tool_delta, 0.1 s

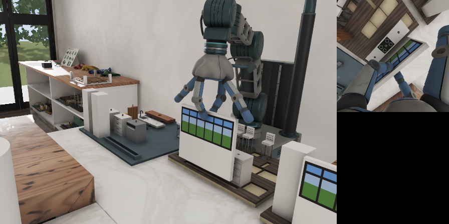R 114 207 709, -5 100 -5, -76 -8 -64, 5, tips 0 -12 157, 126 0 136, 0 13 157, -125 0 137. Base. Camera 404, 1 28 96, 100 -3 0

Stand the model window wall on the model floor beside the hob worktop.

R515493506501500500495t500523486i501500499m500463471r500500500 B500500500
